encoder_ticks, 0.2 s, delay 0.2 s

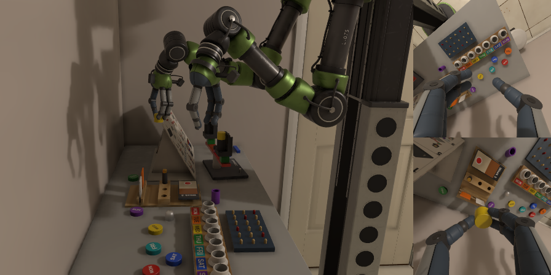R joints -27 21 92 -35 -97 -106, 588 -19 301, 7 14 -99, -60 79 7, 19, tips 0 -18 143, 12 18 146, -12 18 146. L joints 7 0 132 -29 -101 -146, 439 319 365, 0 0 -100, 57 82 -1, 36, tips 0 27 146, 12 -26 147, -12 -26 147. Torso joints 803. Base. Camera 454 1193 578, -2 -96 -28, -100 2 2
1741,2288,3096,1655,948,838,19,0,-18,143,12,18,146,-12,18,146,2129,2048,3549,1717,896,392,36,0,27,146,12,-26,147,-12,-26,147,803,0,0,2048

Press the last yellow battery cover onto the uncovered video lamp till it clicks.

1741,2288,3096,1654,947,838,4,0,13,127,12,-13,130,-12,-12,130,2130,2047,3550,1718,897,393,36,0,27,145,12,-26,147,-12,-26,147,803,-16,-14,1888
